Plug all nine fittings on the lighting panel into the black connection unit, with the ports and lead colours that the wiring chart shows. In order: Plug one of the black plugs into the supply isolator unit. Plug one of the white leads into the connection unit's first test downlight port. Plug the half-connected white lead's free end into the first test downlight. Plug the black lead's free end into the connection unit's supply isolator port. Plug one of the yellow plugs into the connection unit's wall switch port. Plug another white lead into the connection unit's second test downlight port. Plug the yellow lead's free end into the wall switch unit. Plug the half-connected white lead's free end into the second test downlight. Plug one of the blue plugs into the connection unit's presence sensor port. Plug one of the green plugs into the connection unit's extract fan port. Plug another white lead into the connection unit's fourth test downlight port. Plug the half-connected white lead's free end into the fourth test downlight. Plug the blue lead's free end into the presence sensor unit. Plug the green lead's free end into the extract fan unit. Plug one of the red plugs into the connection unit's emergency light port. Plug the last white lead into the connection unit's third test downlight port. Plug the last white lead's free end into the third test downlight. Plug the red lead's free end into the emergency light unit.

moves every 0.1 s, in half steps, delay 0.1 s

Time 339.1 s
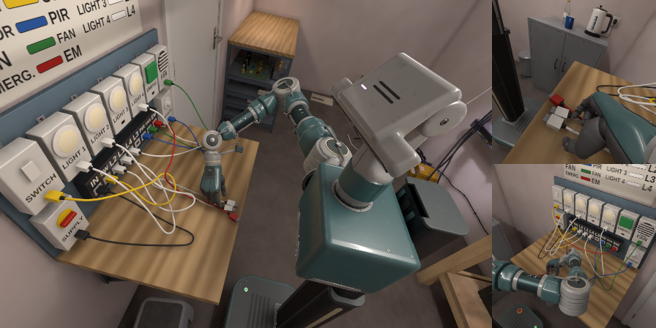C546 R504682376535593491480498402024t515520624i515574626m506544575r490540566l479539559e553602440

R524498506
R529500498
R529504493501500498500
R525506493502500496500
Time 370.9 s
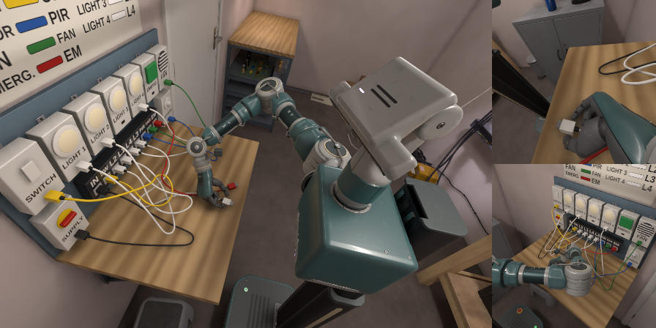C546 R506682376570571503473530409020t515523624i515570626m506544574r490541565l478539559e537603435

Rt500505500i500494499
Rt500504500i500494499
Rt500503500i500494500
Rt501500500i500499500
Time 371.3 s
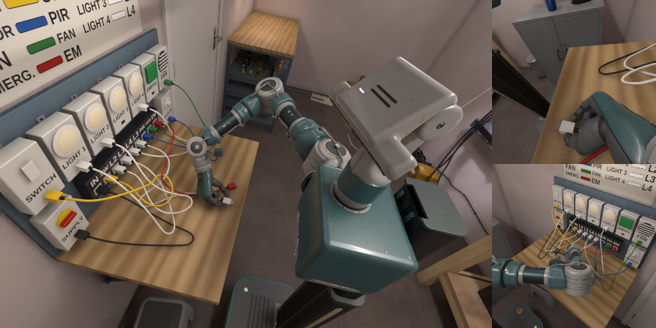C546 R506682376570571503473530409011t515528624i515563625m506544574r490541565l478539559e537603435

Rt501512496i502489496m500500499r500500499l501500499
Rt502525491i504478490m500500497r500500497l501500497
Rt503533487i505471486
Rm500500497r500500497
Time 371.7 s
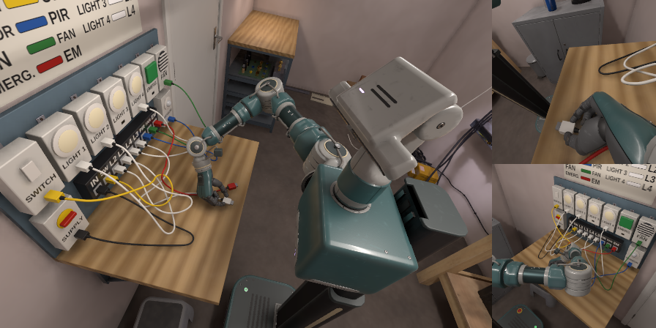C546 R506682376570571503473530409006t515531623i516560624m506544572r490541564l479539558e537603435

Ri504477489m500500497r500500497l500500498
Rm500500497l500500498
R502492496i503478488m500500497r500500497l501501498
R501478498m500500497l501501498
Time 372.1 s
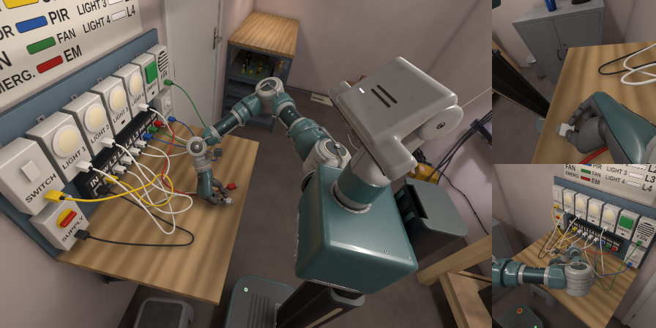C546 R506682376570571503473530409001t514533623i518554623m506544569r490541560l479540555e537603435

R500456500499496502500t505528487m500500497r500501497l500501498
R497436501497488501500
R494432504496474500500m500500497l500500498
R491442507491460500500r499501498l500501498
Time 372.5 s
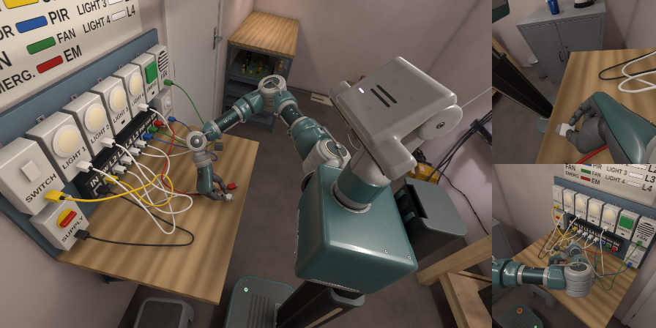C546 R505672377569572506478529407001t514534623i517554623m507544566r490541558l479541553e538599436

R489452510489452500500
R489456515487448499500
R489454515487444499500e458484477
R489454515488444497500e457480475
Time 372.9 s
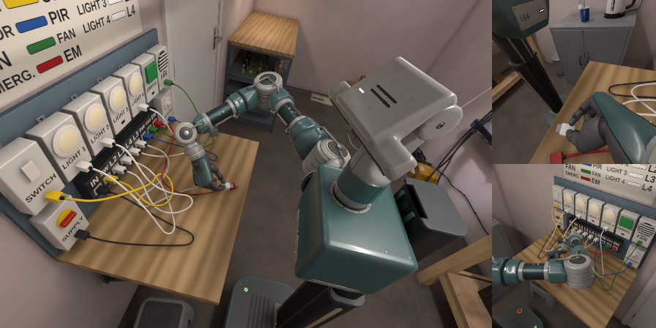C546 R503662380564573523511521403001t514534623i517555623m507544564r490542556l478542551e530596432

R488454512489444495500
R485456513492444494500
R483458514492442494500
R482458512493440495500
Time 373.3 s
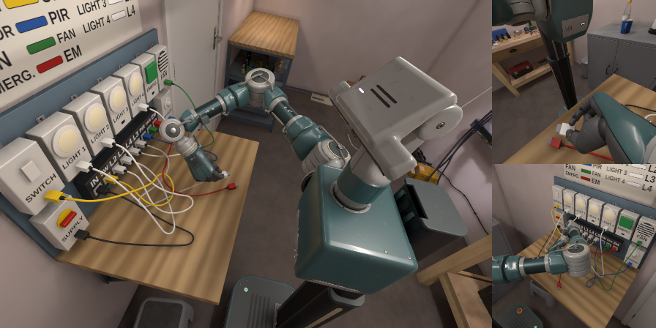C546 R499653385553574541549512414001t514534623i517555623m507544564r490542556l478542551e522593426

R478460510495440496500e458458460
R476460511498438495500e460436452
R475460513498438495500e465432450
R475460513498438495500e474430449
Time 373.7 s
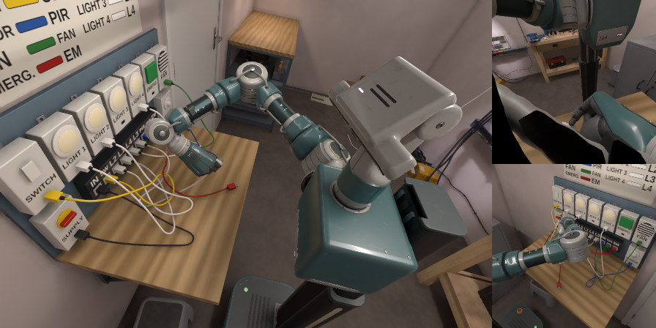C546 R493645388534575557581507442001t514534623i517555623m507544564r490542556l478542551e514582418

R475460513498438495500e483426449
R473460512498436495500e491428450
R473460512498436495500e499438458
R472460514500438496500e506448470
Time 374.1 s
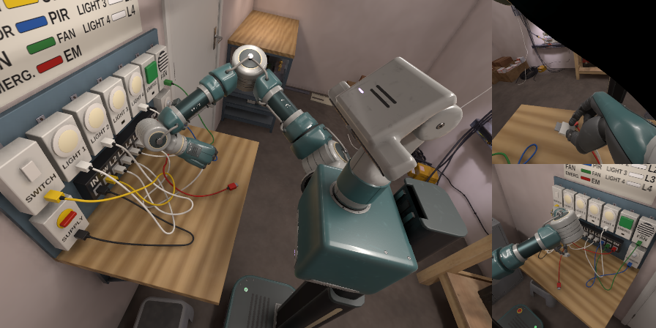C546 R486637392509575565599503483001t514534623i517555623m507544564r490542556l478542551e512567408

R470464513500438496500e511458481
R467468512500436496500e513466486
R459470508501434498500e519458482
R454474506501434498500e521462487
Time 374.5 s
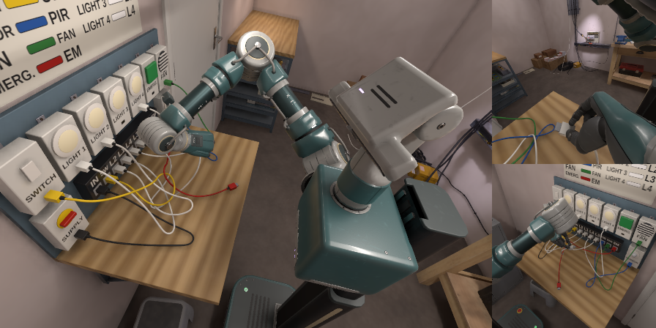C546 R478630395482576562596499528001t514534623i517555623m507544564r490542556l478542551e515558404

R447476506500434500500e522474499
R443482506500432500500
R439484506500432500500
R434484506499432502500e532508538
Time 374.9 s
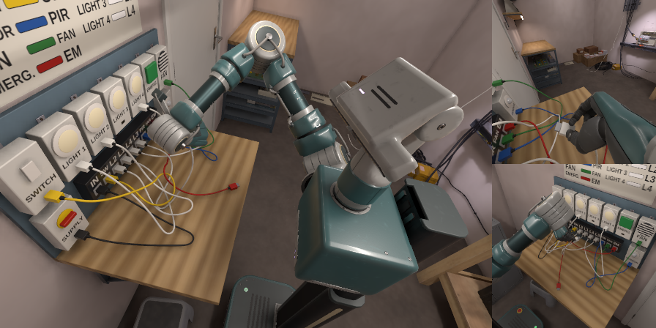C546 R466626396456576547572499569001t514534623i517555623m507544564r490542556l478542551e520554406

R422488510499432502500
R403494512497432503500e525536552
R393500515497444503500e508560556
R396504518494462504500e491568542
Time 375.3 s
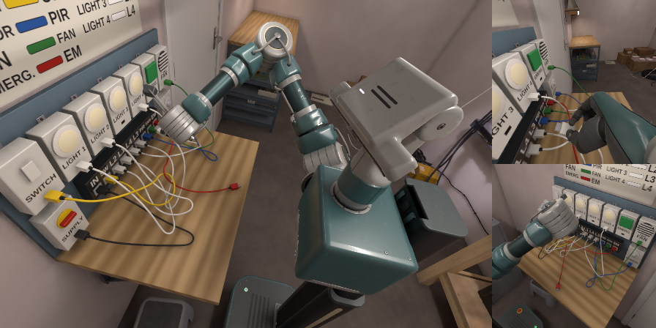C546 R447624398439577520533501594001t513534623i517555623m507544564r490542556l478542551e524561415

R414506517497478503500e482556522
R439502510e481532505
R468500504e486514498
R487498499e494504498
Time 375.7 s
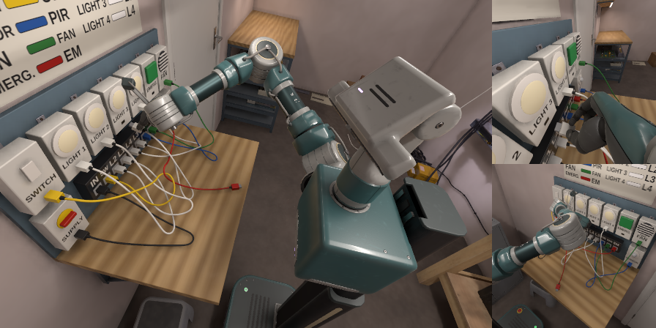C546 R431625401437577510519503598001t513534623i517555623m507544564r490542556l478542551e521568417

R500500500499500502500
R503500499
hold
hold
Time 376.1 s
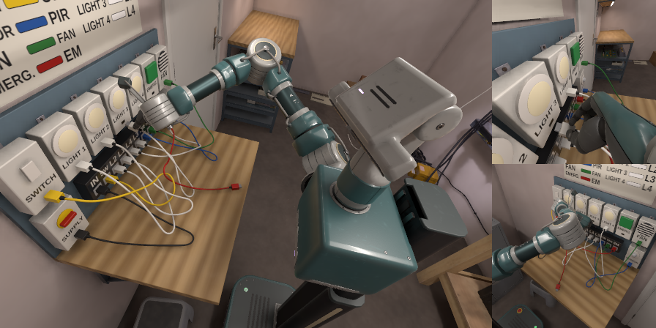C546 R430625401436576510519503598001t513534623i517555623m507544564r490542556l478542551e521568417

R501498498496498498500t505525489i504479489m500501499r500501500
R501498498494498498500t504523490i503481490
R502498501490498498500t504522491i503482491
R500498500488498497500t504521492i503483492
